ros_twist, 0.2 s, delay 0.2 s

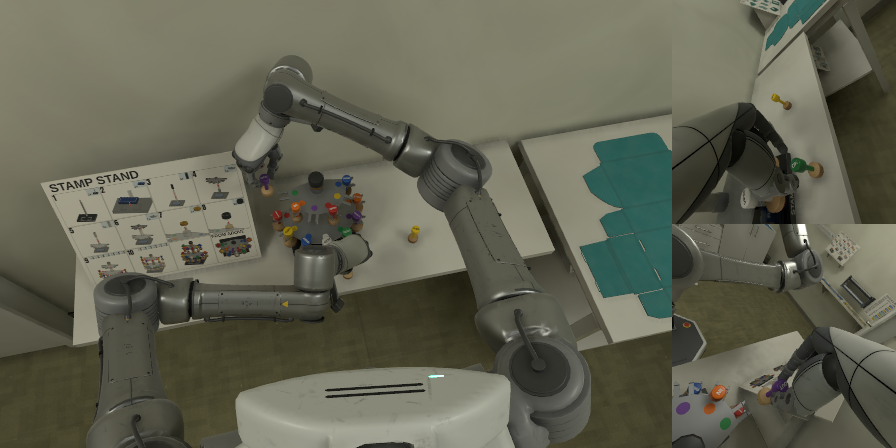R 644 44 272, 0 0 -100, -47 88 0, 7, tips 16 34 134, 17 65 136, 7 48 68, -11 46 60. L 480 -104 87, 22 8 -97, -34 94 0, 19, tips 14 -26 134, 16 -76 136, 7 -46 79, -11 -44 71. Base. Camera 81 28 1144, 43 -11 -90, -25 -97 0

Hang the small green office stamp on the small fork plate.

right_twist: {linear: {x: -0.120, y: -0.004, z: 0.010}, angular: {x: 0.00, y: 0.02, z: 0.68}}
right_gripper: {position: 0.000}
right_thumb: {thumb_x: 0.000, thumb_y: 0.000, thumb_z: 0.000}
right_index: {index_x: 0.000, index_y: 0.000, index_z: 0.000}
right_middle: {middle_x: 0.000, middle_y: 0.000, middle_z: 0.000}
right_ring: {ring_x: 0.000, ring_y: 0.000, ring_z: 0.000}
left_twist: {linear: {x: 0.000, y: 0.000, z: 0.000}, angular: {x: 0.00, y: 0.00, z: 0.00}}
left_gripper: {position: 0.019}
left_thumb: {thumb_x: 0.000, thumb_y: 0.000, thumb_z: 0.000}
left_index: {index_x: 0.000, index_y: 0.000, index_z: 0.000}
left_middle: {middle_x: 0.000, middle_y: 0.000, middle_z: 0.000}
left_ring: {ring_x: 0.000, ring_y: 0.000, ring_z: 0.000}
cmd_vel: {linear: {x: 0.000, y: 0.000}, angular: {z: 0.00}}
